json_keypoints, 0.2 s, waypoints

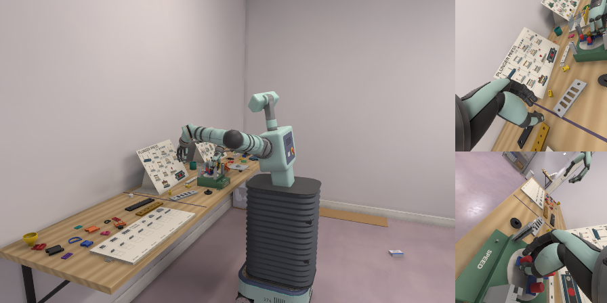R 434 21 107, -1 0 -100, 26 97 0, 13, tips 13 25 104, 21 49 105, 5 52 105. L 465 388 251, 0 0 -100, -88 48 -1, 23, tips 12 -22 105, 20 -57 105, 6 -57 105. Base. Camera -419 1827 687, 38 -90 -22, -92 -39 1
{"right": {"points": [434.7, 20.8, 227.3, 429.6, 5.0, 107.3, 438.0, 36.4, 107.2], "thumb": [13.1, 25.4, 104.4], "index": [21.4, 49.2, 105.3], "middle": [4.9, 51.9, 104.9]}, "left": {"points": [464.4, 388.1, 371.0, 446.3, 397.7, 250.9, 483.8, 377.4, 251.2], "thumb": [12.1, -21.7, 104.8], "index": [19.7, -56.9, 104.9], "middle": [5.7, -57.1, 105.1]}, "base": [0.0, 0.0, 0.000]}

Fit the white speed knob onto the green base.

{"right": {"points": [434.8, 20.7, 227.2, 428.4, -0.2, 107.2, 439.5, 41.4, 107.1], "thumb": [13.2, 21.3, 104.4], "index": [20.3, 57.9, 105.4], "middle": [4.9, 57.8, 105.0]}, "left": {"points": [464.4, 388.0, 370.9, 446.3, 397.7, 250.8, 483.7, 377.4, 251.0], "thumb": [12.2, -21.5, 104.8], "middle": [5.7, -57.0, 105.1]}, "base": [0.0, -0.1, 0.000]}
